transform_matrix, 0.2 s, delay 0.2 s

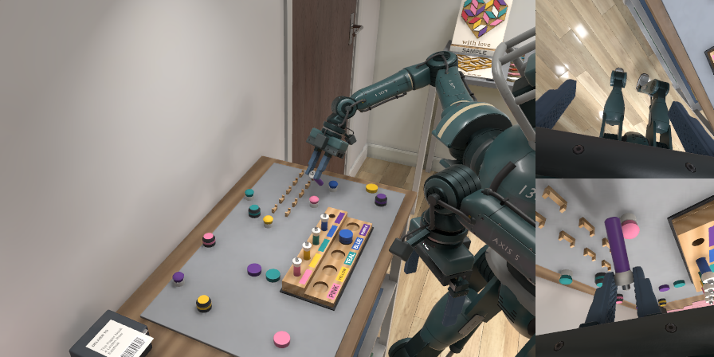R 339 -486 114, 51 25 -82, -47 88 -3, 21. L 376 153 287, 0 0 -100, 0 -100 0, 110. Base. Camera 780 639 913, -22 -80 -56, -96 28 -3
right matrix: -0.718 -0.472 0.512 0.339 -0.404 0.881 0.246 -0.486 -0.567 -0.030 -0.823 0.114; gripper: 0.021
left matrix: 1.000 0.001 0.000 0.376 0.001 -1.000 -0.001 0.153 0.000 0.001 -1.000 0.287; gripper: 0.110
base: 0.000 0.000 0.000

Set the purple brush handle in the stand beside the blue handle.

right matrix: -0.518 -0.663 0.541 0.337 -0.490 0.748 0.448 -0.449 -0.701 -0.033 -0.712 0.125; gripper: 0.000
